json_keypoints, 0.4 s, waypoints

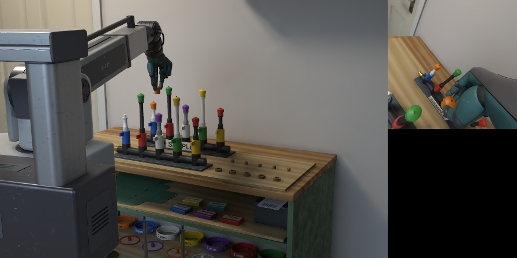R 771 49 1113, 0 -1 -100, 100 9 -1, 16, tips 16 31 121, 23 62 123, 5 62 123, -8 28 64, -17 31 56. Base. Camera -927 -699 1384, 92 33 -23, 33 -94 -1
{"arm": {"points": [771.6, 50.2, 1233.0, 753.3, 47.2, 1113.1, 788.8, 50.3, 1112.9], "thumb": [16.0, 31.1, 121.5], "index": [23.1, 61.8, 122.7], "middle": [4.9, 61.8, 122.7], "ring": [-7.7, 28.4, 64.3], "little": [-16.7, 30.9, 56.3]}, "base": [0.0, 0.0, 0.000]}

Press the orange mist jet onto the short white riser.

{"arm": {"points": [747.4, 137.4, 1232.8, 736.3, 135.4, 1112.8, 757.3, 137.2, 1112.7], "thumb": [18.0, 60.1, 108.5], "index": [21.1, 45.3, 117.5], "middle": [5.0, 45.0, 114.7], "ring": [-8.1, 28.5, 63.8], "little": [-16.4, 31.1, 57.6]}, "base": [0.2, 0.1, 0.000]}
